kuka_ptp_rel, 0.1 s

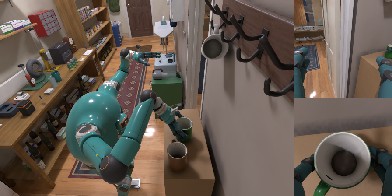R joints 115 75 -61 117 -99 92 -18, 518 -193 1185, 64 -2 -77, -5 -100 -1, 90, tips 0 -54 145, 12 53 147, -12 53 147. L joints 12 79 68 140 90 -63 121, 364 296 1319, 91 -41 -7, -42 -91 -3, 126, tips 0 75 145, 12 -74 147, -12 -74 147. Torso joints 451. Camera 457 -742 1784, -13 79 -60, 99 8 -11

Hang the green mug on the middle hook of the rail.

R: PTP_REL {A1 0.65, A2 0.27, A3 0.46, A4 0.25, A5 0.85, A6 0.72, A7 0.08}
R: GRIP(102.6)
R: SET_thumb({thumb_x 0.0, thumb_y -3.4, thumb_z 0.0})
R: SET_index({index_x 0.0, index_y 3.3, index_z 0.0})
R: SET_middle({middle_x 0.0, middle_y 2.9, middle_z 0.0})
L: PTP_REL {A1 0.01, A2 -0.03, A3 0.07, A4 0.02, A5 0.04, A6 -0.05, A7 0.00}
